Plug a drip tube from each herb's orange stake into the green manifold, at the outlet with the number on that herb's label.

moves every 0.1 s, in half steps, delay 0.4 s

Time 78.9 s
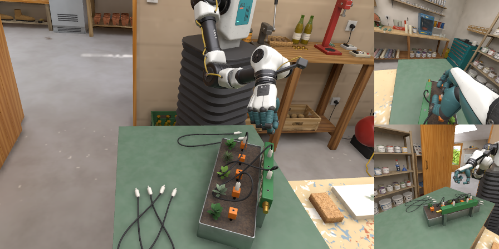C533 R571609422531589468454484412010t517529606i517565608m506543574r490540566l479539559e539612524

B459479540
B456477542
B453476544
B451474547
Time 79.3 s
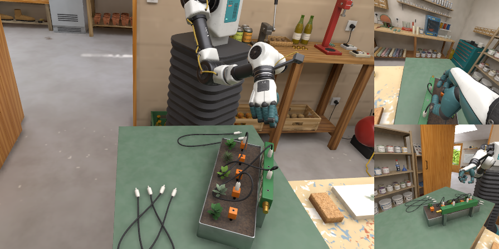C533 R575609432534589471463484408010t517529606i517565608m506543574r490540566l479539559e533611529

B450473549
B449473550
B448473550
B449473550
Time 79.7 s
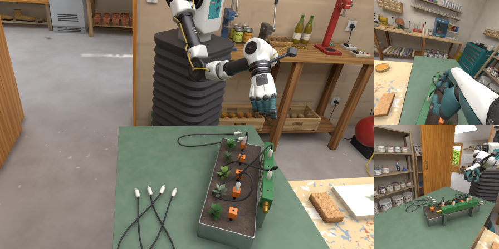C533 R577609445538589476476484404010t517529606i517565608m506543574r490540566l479539559e523611536

B448473550
B449473549
B450474548
B452475546
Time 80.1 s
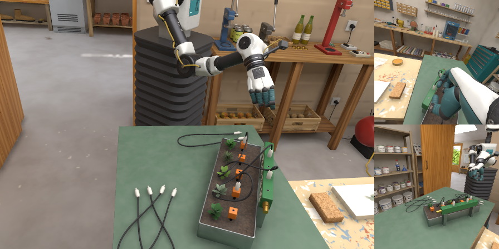C533 R578609460541589482491484402010t517529606i517565608m506543574r490540566l479539559e512611542

B456477543
B457478541
B460479538
B465481534
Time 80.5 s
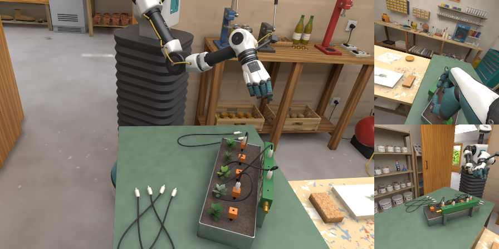C533 R577608474544589488505484401010t517529606i517565608m506543574r490540566l479539559e499611546

B469484530
B472486527
B476489523
B481491518
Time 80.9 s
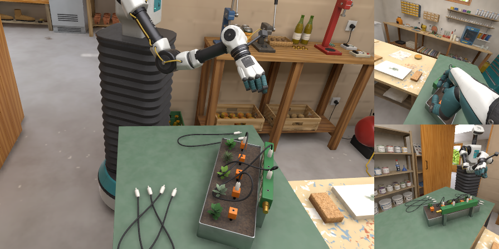C533 R575608486545589493516484403010t517529606i517565608m506543574r490540566l479539559e489611548

B487493513
B491496508
hold
hold
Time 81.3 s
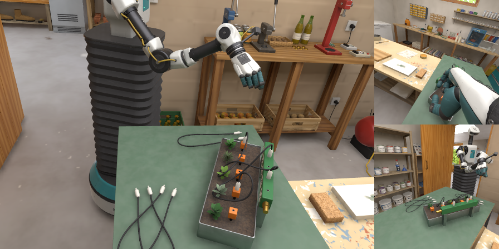C533 R573608493545589496523484404010t517529606i517565608m506543574r490540566l479539559e483611548

hold
hold
hold
hold
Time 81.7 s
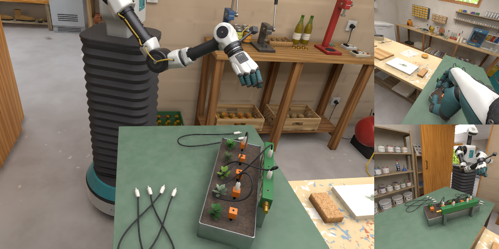C533 R572608494545589497525484404010t517529606i517565608m506543574r490540566l479539559e482611548

hold
hold
hold
hold
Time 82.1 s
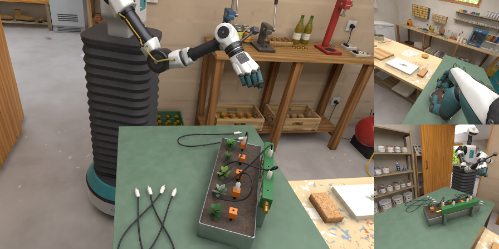C533 R573609494545589497525484404010t517529606i517565608m506543574r490540566l479539559e482611548

R498504501e499508498
R498520501e499524496
R497538503e499542496
R497552503e499552498
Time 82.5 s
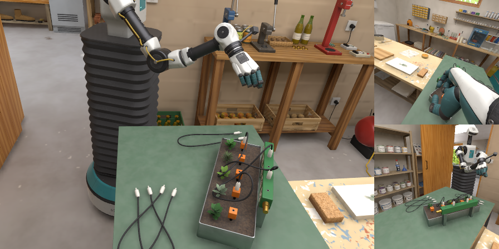C533 R573609494545589497525484404010t517529606i517565608m506543574r490540566l479539559e482611548

R499554502e497554497
R499550502e499550496
R499542504e501548496
R497536503e502546494
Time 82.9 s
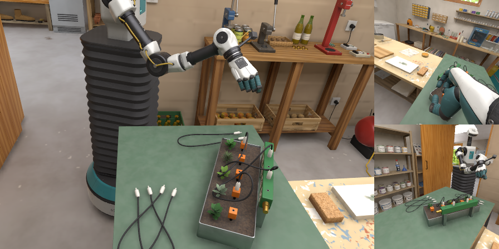C533 R572616494545589497525485404010t517529606i517565608m506543574r490540566l479539559e481618548

R497534503e504544495
R498524501e506542493
Re508528494
hold
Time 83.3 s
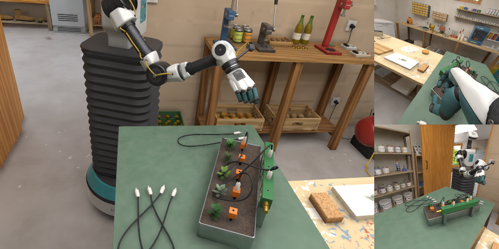C533 R573627494545589497525484404010t517529606i517565608m506543574r490540566l479539559e481629548

hold
hold
hold
hold
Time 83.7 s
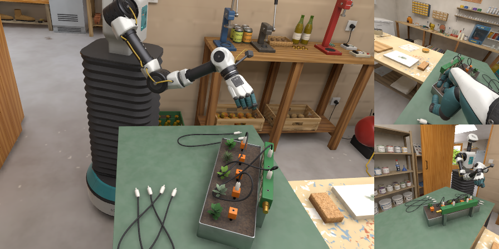C533 R573630494545589497524484404010t517529606i517565608m506543574r490540566l479539559e483635547

R499498510501500502500
R496502520
R494530529503502503500
R489566537507502506500
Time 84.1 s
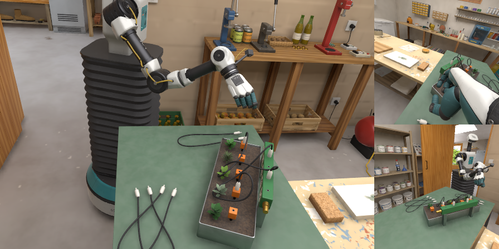C533 R572630494545589497524484404010t517529606i517565608m506543574r490540566l479539559e483635547

R488586540510502509500
R489588547512504510500
R488586549512504508500
R486584550513504506500
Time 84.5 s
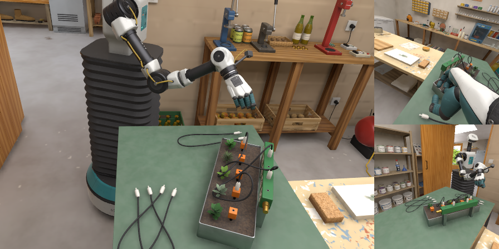C533 R572636498543590499524488404010t517529606i517565608m506543574r490540566l479539559e481637551

R486576540509504505500
R490566526505504504500
R496554515
R498540508
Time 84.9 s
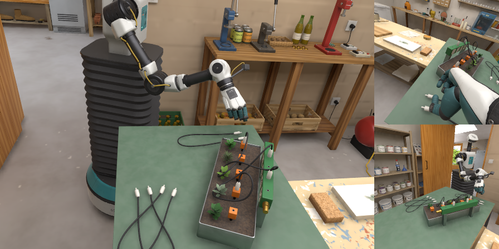C533 R569655508538592506522497403010t517529606i517565608m506543574r490540566l479539559e477643558

R499520504
hold
hold
hold
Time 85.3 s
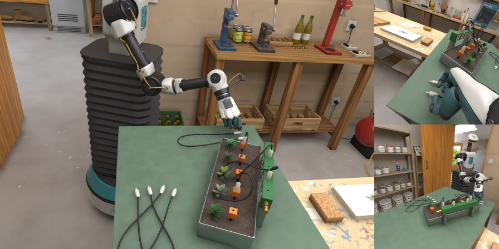C533 R568665511536593507520500402010t517529606i517565608m506543574r490540566l479539559e474645561

R501510498500494500500
R502522494501486498500
R499526496500482500500
R498518501500484500500
R497514510500490500500
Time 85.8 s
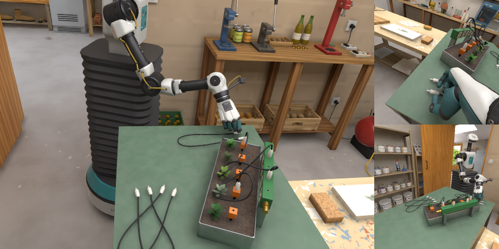C533 R568667511536593507521500402010t517529606i517565608m506543574r490540566l479539559e474646562

R497510510
R498506508
R497504503
hold
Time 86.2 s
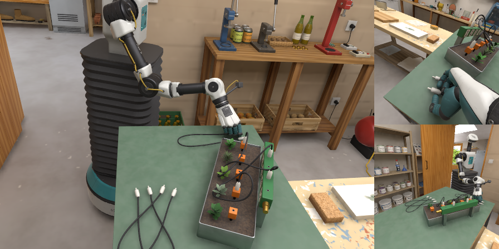C533 R568673511535593512531500405010t517529606i517565608m506543574r490540566l479539559e471647559

hold
hold
Rt500504501i500495501
hold
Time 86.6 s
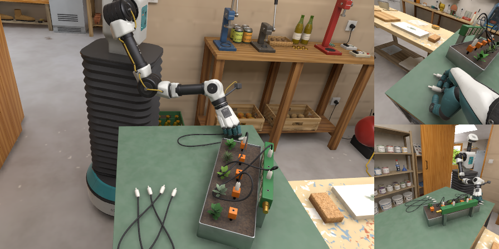C533 R568674512535593512532500405010t517529606i518565607m506543574r490540566l479539559e470648560

Ri501495500
Rt500503500i501494500
hold
Rt500498500i500497500
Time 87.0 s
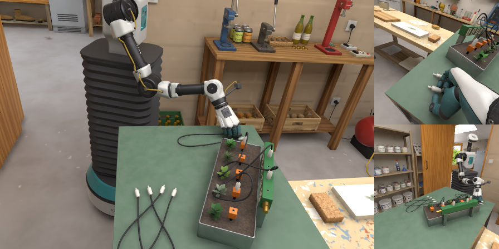C533 R568674512535593512532500405006t518532606i518562608m506543574r490540566l479539559e470647560

Rt500506496i501493495m500500499r500500499l500500499
Rt502515491i503486490m500500497r500500497l501500497
R499500504t502521487i504482486m500500497
Rt502519489i504482489m500500497r500500497l501501497
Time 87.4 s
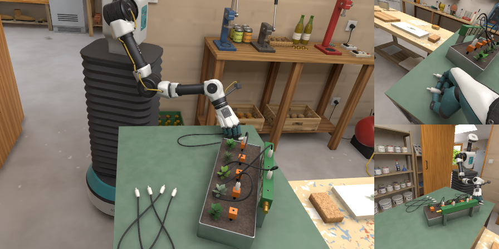C533 R568674512535593512532500405003t518533607i519558609m506543574r490540566l479539559e470647560

Rm500500497r500500497l501500497
Rt502519489m500500497l500500498
Rt502520488i504481488m500500497r500500497l500500498
Ri504481487m500500497l500500498
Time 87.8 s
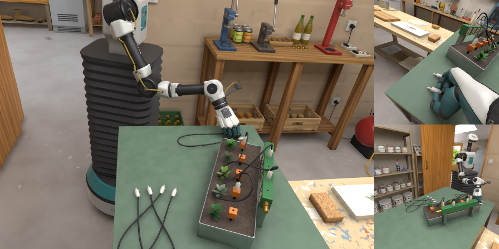C533 R568674512535593512532500405000t518535605i519556606m506543571r490540562l479539556e470648560

Rm500500497r500501497l500501498
R499496502500498500500
R499484502m500501498l500501499
R502468501498498499500t502518488i504482488m500501498r500501499l500501499
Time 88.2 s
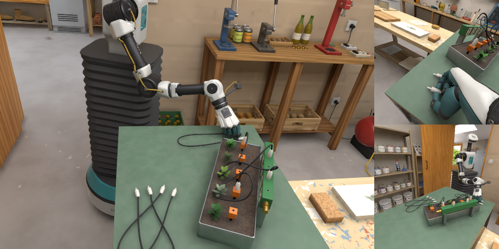C533 R568674512535593512532500405000t518535606i519556607m506543567r490540559l479539553e470647560

R504444495494492500500t501514492i502486492m500501498r500501498l500501498
R507428492489484501500t501510495i502490495m500501498
R509418482480474503500t500508496i501491496r499501499l500501499
R513416477474466505500i500491495r499502500
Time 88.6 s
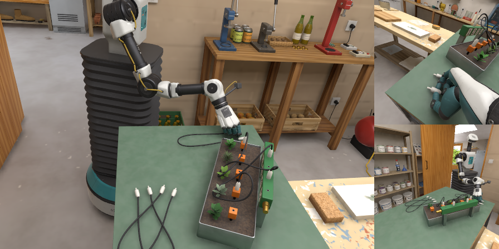C533 R568672512535593512533500406000t518535606i519556607m506544564r490541557l478541552e471647560

R515422471469460508500t501509495
R515432471467458507500
R515438469465460506500
R516438467465462506500t501510494i502490494m500500501
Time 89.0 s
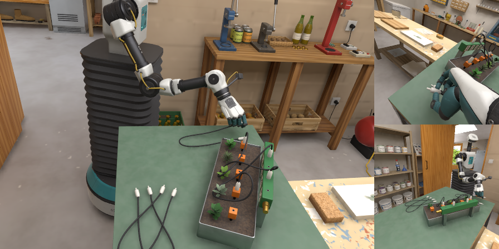C533 R570658508532595506548490413001t517535606i519556608m506545562r490542555l478542550e474644555

R516438465463462506500t501510495i502491495
R514436465463462506500t501511494i502489494
R515434463463462506500t502514492i503487492
R517426461463462506500t502513493i503488493
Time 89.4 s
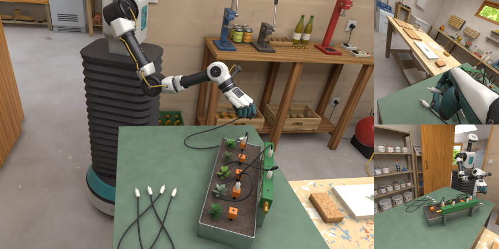C533 R573647502527596494568476431001t518535606i519556607m506545562r490543556l478542550e476641551

R518426459463462506500t501510495i502490495m500500499
R517426457463462506500t501512493i502488493
R516428451462462508500t502515492i503486492
R516432446464462508500t502517490i502484490m500500501
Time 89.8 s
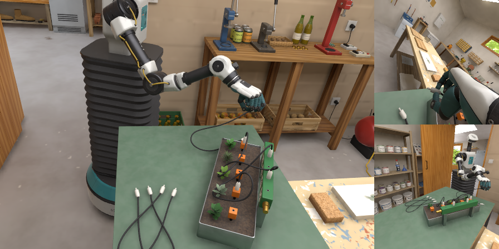C533 R577634493526594476584466459001t518535606i519556607m506545563r490543556l478542550e479636544

R515446442465462506500t503519488i501483488
R513462435465460505500t503521487i503481487
R508480429463462504500
R505494426460464501500
